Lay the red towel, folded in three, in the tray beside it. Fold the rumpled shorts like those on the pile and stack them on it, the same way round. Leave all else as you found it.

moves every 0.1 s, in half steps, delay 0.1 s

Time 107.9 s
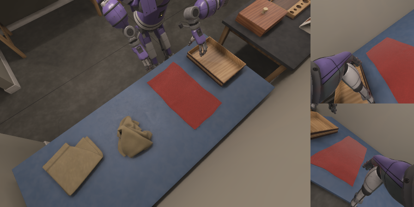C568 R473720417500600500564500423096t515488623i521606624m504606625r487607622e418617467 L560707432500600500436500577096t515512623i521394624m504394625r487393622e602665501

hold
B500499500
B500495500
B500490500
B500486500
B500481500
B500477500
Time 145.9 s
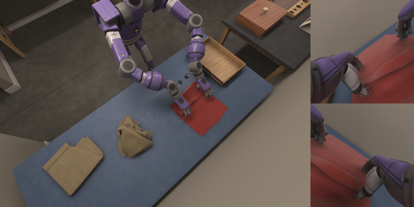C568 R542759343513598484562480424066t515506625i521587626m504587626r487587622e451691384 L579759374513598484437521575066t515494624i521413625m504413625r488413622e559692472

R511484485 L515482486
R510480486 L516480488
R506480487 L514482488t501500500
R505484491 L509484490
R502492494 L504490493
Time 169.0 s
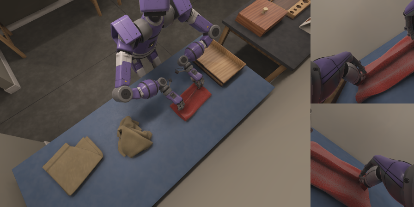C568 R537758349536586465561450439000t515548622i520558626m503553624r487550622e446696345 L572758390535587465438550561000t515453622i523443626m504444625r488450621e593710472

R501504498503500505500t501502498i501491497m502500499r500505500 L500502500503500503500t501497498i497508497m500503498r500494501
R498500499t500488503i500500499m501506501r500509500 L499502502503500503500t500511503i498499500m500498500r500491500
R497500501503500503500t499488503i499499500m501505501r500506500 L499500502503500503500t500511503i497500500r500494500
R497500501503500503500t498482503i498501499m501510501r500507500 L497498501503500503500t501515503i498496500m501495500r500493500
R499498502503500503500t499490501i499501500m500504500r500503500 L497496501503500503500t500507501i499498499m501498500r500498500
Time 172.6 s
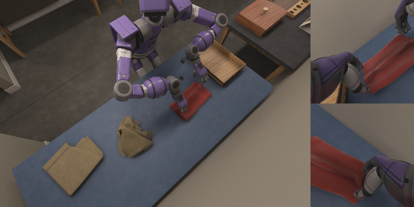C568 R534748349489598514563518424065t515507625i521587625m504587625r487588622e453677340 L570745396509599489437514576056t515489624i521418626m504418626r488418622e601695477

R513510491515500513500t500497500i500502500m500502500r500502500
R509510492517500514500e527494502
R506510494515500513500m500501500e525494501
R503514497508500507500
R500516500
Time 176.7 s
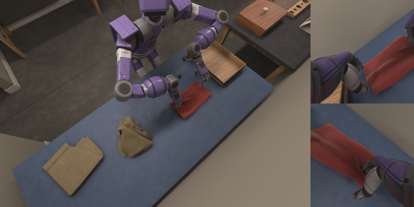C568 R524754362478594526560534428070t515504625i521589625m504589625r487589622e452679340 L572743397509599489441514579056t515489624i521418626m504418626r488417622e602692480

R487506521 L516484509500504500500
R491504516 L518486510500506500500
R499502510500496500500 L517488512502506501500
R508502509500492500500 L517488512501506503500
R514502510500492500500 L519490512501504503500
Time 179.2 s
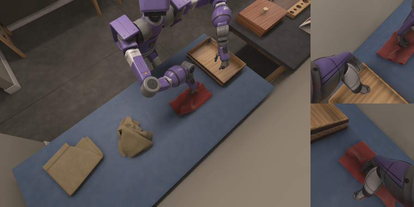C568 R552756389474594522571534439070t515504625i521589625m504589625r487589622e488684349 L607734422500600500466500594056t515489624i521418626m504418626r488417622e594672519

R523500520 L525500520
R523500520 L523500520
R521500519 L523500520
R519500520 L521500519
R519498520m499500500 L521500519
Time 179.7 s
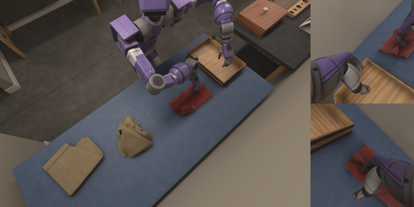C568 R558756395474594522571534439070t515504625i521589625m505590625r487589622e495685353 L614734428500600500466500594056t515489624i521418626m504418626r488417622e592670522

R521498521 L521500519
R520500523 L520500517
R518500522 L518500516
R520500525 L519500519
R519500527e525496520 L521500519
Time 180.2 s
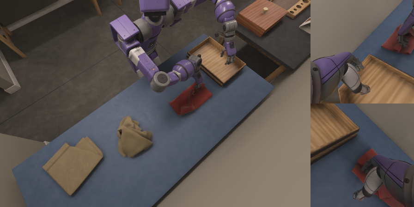C568 R563755400474594522571534439070t515504625i521589625m504590625r487589622e499686357 L619734432500600500466500594056t515489624i521418626m504418626r488417622e591670524

R518500529 L522500517
R519498527 L520500517
R517498526 L516500515500502500500
R514498523 L515500513
R511498518 L512500510500500500500
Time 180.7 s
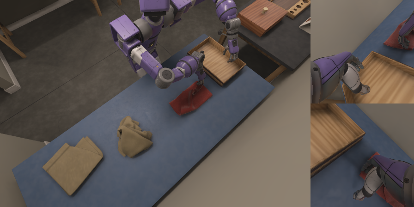C568 R569755408474594522571534439070t515504625i521589625m504590625r487589622e507686364 L624734437500600500467500594056t515489624i521418626m504418626r488417622e589669526

R509490513 L508500507
R506478508 L505500504
R505466506 L503500503
R503460505
R503464505 L502500501
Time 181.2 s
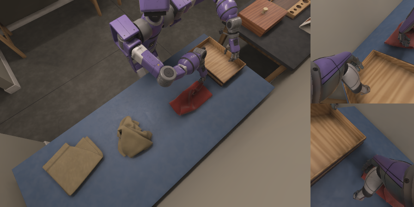C568 R570749410474594522572534439070t515504625i521589625m504590625r487589622e508684365 L626734438500600500467500594056t515489624i521418626m504418626r488417622e589668527

R503472503 L502500501
R501486503
hold
hold
hold
R497498497 L495500496
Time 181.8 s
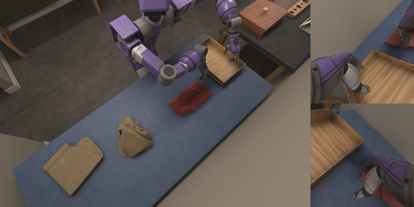C568 R571745411474594522572534439070t515504625i521589625m504590625r487589622e509682365 L626734438500600500467500594056t515489624i521418626m504418626r488417622e589668527

R492496491499500497500t500501500i500499500m500499500r500499500 L488500490500498500500r500499500
R484494483497502495500t500504500i500497500 L477500480500496500500
R476492476495502494500t500501500i500498500m500498500r500498500 L467500473500492500500i500499500m500499500
R468488467494502494500t500504500i500497500 L455502463500490500500
R462488461494502494500t501511500i500494500m500496500r500498500 L446502458500490500500t500501500m500499500r500499500
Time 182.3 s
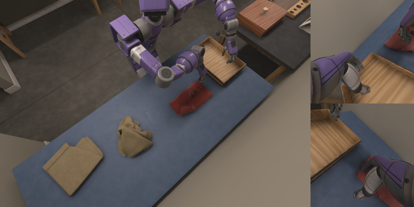C568 R565743406478596519572529437066t515507625i521586625m504588625r487588622e504680359 L619734432500600500461500592057t515489624i521417626m504417625r487417622e590669525

R459490456494502492500t500501500i500499500m500499500 L443502455500490500500
R456490453492502491500t500507500i500495500m500496500r500498500 L443504455500488500500i500499500m500499500r500499500
R455494450492504491500t499497500i500501500m500498500 L441504453500488500500
R456496453492502491500t500499500i500499500m500498500r500497500 L443504455500488500500t500501500i500499500m500498500r500499500e526512458
R453498450492502491500t500498500m500498500 L440508456499490502500i500499500e525512451
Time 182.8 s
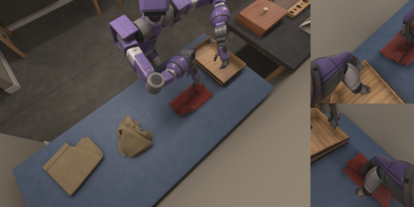C568 R555741394486598513573519434056t515512625i521582625m504584625r487586622e493679351 L604735421500600500453500588059t515490624i521416626m504416625r487416622e594673518

R453500448492504493500t500502500i500498500m500497500r500498500 L442508457500492500500t500502500i500498500r500498500e525516445
R451504447492504493500t500503500m500499500r500497500 L443512460500494500500
R452504445490504491500t501513499i500493500m500497500r500495500e429494472 L446512458500494500500t500502500m500499500
R452506445492504491500t500502500i500497500m500496500e429494478 L447516461500494500500r500499500
R452508445492504493500t500509499i500494500m500495500r500497500e425496479 L446518465500494500500i500499500m500499500
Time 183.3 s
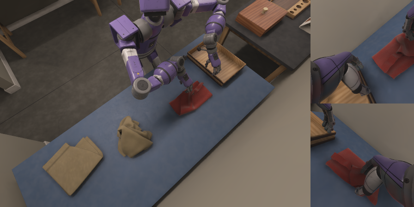C568 R541741378495600505571507430044t516519624i521577625m504580625r487579622e471678342 L587738409500600500446500584063t515492624i521414626m504414625r487414622e602679500

R460508454494502494500t499497500i500499500m500497500e438500489 L454516471500496500500m500499500
R468506463494502494500r500499500 L465512477500496500500
R479506475t500496500 L478510485
R486504483498502499500i500501500 L486506491
L495502496
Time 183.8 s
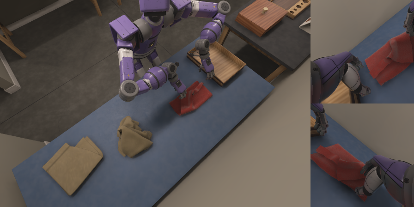C568 R533743369500600500570501429045t515517624i521576626m504577625r487578622e459678340 L579741404500600500443500582064t515493625i521413626m504413625r487413622e603683490

hold
hold
R503504505495500494500t500501500m500499500r500499500 L499504497500506500500
R507506511492498491500i500499500m501500500r500498500 L498506493500512500500
R516510517492498491500t500505500i500497500m500499500 L497510491500514500500
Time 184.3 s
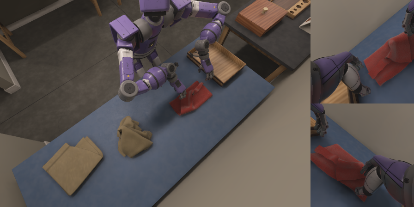C568 R533744370503600497570496429044t515517624i521577626m504577625r487577622e458680340 L578742403501600500447500585064t515493625i521413626m504413625r487413622e603684489

R525514522492500491500t500501500i500499500 L494512486500514500500
R527518527490500491500m500499500e548526513 L493516483500514500500i500501500m500501500
R528520530490498491500t500499500i500499500r500499500e548526515 L493518481500514500500t500499500r500501500
R527522527490498491500i500499500m500499500e543528515 L493520481499512502500t501496500i500502500
R524522524491500489500m499500500e539530516 L493522481499512502500t500499500i500501500
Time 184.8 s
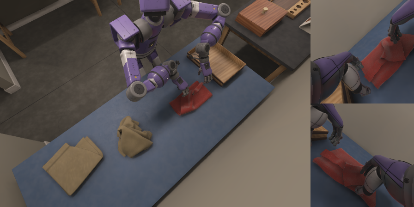C568 R540748376510599489570485430041t515519624i521575625m504576625r487576622e468685342 L577746399500600500457500590063t515492625i521414626m504414625r487414622e603685487

R517524520492500491500t500501500m500499500 L495520484500514500500
R512522514492498491500 L496520486500514500500
R508522507 L497520489500508500500t500501500
R503524503499500497500 L497522489e498506485
R501526503 L499522489
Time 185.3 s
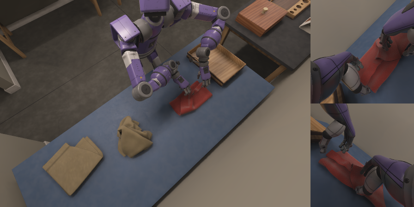C568 R545754379517597483569476432040t515519624i521574625m504575625r487575622e475692346 L575752395500600501467499594062t515491625i521415626m504414625r487414622e603688484

R500528500 L499524489
R500528500 L499526491
R500524500 L500522492
R502518501 L500514494
R502512501 L499510496
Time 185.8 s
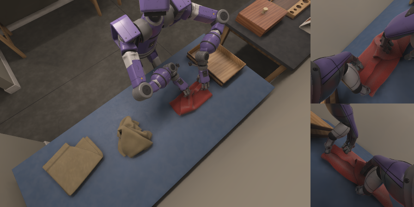C568 R545761379517597483569476432040t515519624i521574625m504575625r487575622e474697348 L575758392500600500466500594062t515491625i521415626m504414625r487414622e602691480

R500506500e506498502
hold
hold
hold
R499500502499500497500t500502500i500498500r500495500 Lt500498500i500501500m500501500r500505500
R497500501497500497500t500508499i500495499m500498500r500494500 L499500502500498500500t501489500i500506500m500503500r500506500
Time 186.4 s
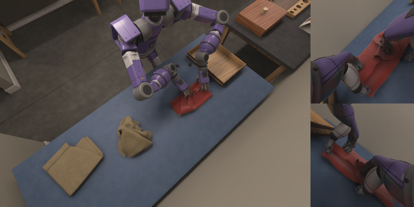C568 R545762379517597483569476432040t515519624i521574625m504575625r487575622e475697348 L575759392500600500466500594062t515491625i521415626m504414625r487414622e602692480

R497502503495500496500t500501500i500499500m500499500r500497500 L499500502500496500500t500496500i500504500m500505500r500504500
R497502503495500496500t501512498i500493499m500496499r500496500 L499500502t500491499i500505499r500504500
R497500503497500495500t502525493i500485497m500492498 L499500502500498500500t499500500i500502500m500502500r500502500
R497500503497500495500t504535487i499479494m500488497r500497500 L499500502500496500500t500498500i500504500m500505500r500504500
R497502503495500496500i499484495m500489498r500496500 L497498501t500494499i500504500m500503499r500505500
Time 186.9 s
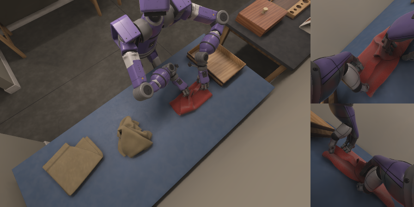C568 R544762380521596480568471433009t516540620i521561623m504568624r487568622e475699349 L575759392500600500464500593048t515483624i521421625m504419625r488421622e602692480

R499502504495500496500t501510496i500490497r500494500 L497498501500498500500t501483497i500510499m500505499
R497500503497500497500t500505499i500493499m500497500r500494500 L499500502500498500500t500498500i500503500m500504500
R497500503497500497500t500502500i500494499m500498500 L499500502500496500500t500497500i500503500m500503500r500504500
R497500501497500497500t499499501i500496499m500499500r500499500 L499500502t501488497i500509498m500506499r500506500
R497500501497500495500t499493503i501500500m500500501r500501500 L497500501500498500500t500500501i500503500m500503500r500504500
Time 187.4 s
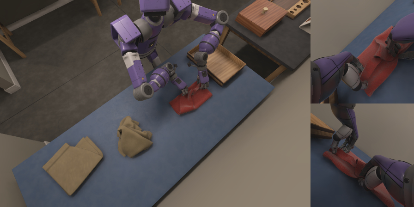C568 R544762381524594476567466434004t516542621i520560624m504562624r487562622e475700350 L575759393500600500461500592032t515474623i521429625m504426625r488428622e602692480

R497500503497500495500t499489503i501503501m500501501r500502500 L499500504500498500500m500504501
R497500503497500497500t499492502i500502501m500500501r500501500 L499500502500498500500t500502501i500499501m500500501r500503500
Rt500501500r500496500 L499500502500496500500t501482495i500510498m500505499r500504500
R497500501t501509498i500496499m500499499 Lt502476493i500513497m500506498r500504500
R497500501t502518494i500491497m500496498 L497500501500498500500t499503502i500501501m500504501
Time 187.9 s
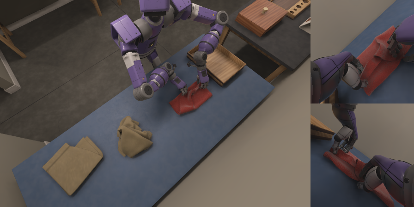C568 R543762381527593474566462435013t515534623i521562625m504563625r487561622e475701350 L574759393500600500459500591012t516462622i521438624m504432625r488434622e601693480

R497500503498500499500t503525489i499486494m500493497 L497500501500498500500t499510504i500498502m500503501r500504500
R497498503t503526487i499484494m500492497 L499500502500496500500t499512503i500495501m500503501
Rt503526486i499483493m501492497 L499500502t501494498i500504499m500503499r500505500
R497500501t504526486i499482493m501492497r500498499 L499500502500498500500t502477492i499513496m500506498r500504500
R497500503t504527485i499481492m501491497 L499500502500498500500t500500501i500501500m500502500
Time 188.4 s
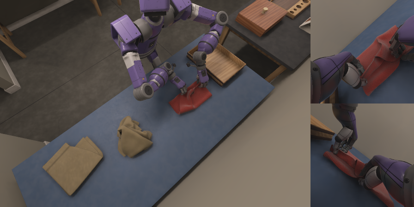C568 R543761382527592473566462435001t516544621i521560624m504560624r487559622e475702350 L574759394500600500457500590015t515467624i521437625m504437625r488439622e601693480

Ri499480492r500497500 L499498502500496500500t499507503i500498502m500503501r500502500
R497498503t504528484m500491496 L499498502t499509502i501497501m500503501r500504500
R497498503i499479491m500490496e506498502 L497500501500498500500m500504500r500506500
Rt504529484r500498499e506498502 L499500502500498500500m500505500r500506500
R499500502498500499500 L499500502500498500500i500499500m500505500r500506500
